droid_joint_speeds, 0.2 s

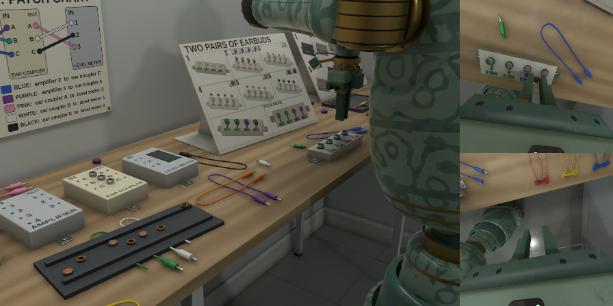R joints 125 100 -104 134 138 -124 63, 308 -415 193, 1 1 -100, 26 -97 -1, 25. L joints 101 -4 -105 93 118 -90 137, 384 -86 83, -1 2 -100, 25 -97 -2, 14. Torso joints 286. Base. Camera -366 832 405, 76 -55 -35, -59 -81 0

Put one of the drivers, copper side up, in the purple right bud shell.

[0.00, 0.00, 0.00, 0.00, 0.00, 0.00, 0.00, 0.78, -0.23, -0.29, -0.08, -0.44, -0.15, 0.07, -0.13, 0.89, 0.000, 0.000, 0.000, 0.00]
